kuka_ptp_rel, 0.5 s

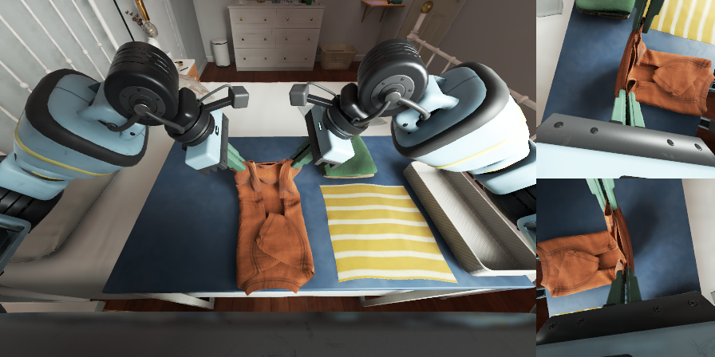R joints 106 34 -60 115 -97 88 -20, 488 -63 947, 17 43 -89, 98 5 21, 5. L joints 103 33 -56 119 -102 92 -10, 479 63 947, 21 -40 -89, -98 -8 -20, 4. Torso joints 337. Base. Head 0 52. Camera 212 0 1231, 62 0 -78, 0 -100 0

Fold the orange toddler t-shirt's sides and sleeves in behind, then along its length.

R: PTP_REL {A1 -0.51, A2 1.57, A3 0.21, A4 5.70, A5 -1.57, A6 -0.17, A7 3.54}
R: GRIP(5.5)
L: PTP_REL {A1 -0.07, A2 0.51, A3 -0.20, A4 4.94, A5 -1.45, A6 0.62, A7 3.65}
L: GRIP(4.9)
